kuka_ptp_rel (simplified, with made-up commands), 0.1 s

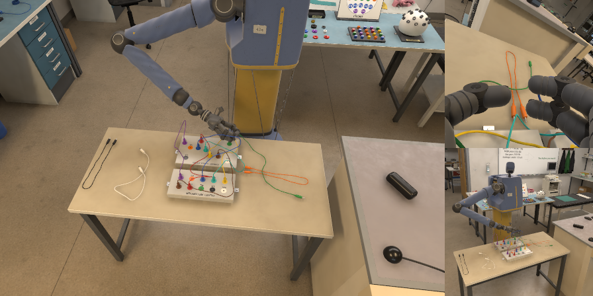R joints 36 76 -78 128 4 5 115, 586 -167 148, 48 83 -27, 83 -33 44, 17, tips 0 -20 159, 15 19 160, -15 19 160. Torso joints 726. Base. Camera 1591 -227 1249, -64 -1 -77, -1 100 0

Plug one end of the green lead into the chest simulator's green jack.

PTP_REL {A1 3.13, A2 -2.25, A3 0.31, A4 0.15, A5 -5.46, A6 -4.43, A7 -6.17}
GRIP(16.8)
SET_torso({t1 0.8})
SET_base({forward -0.1, left 0.0, turn_left -0.05})
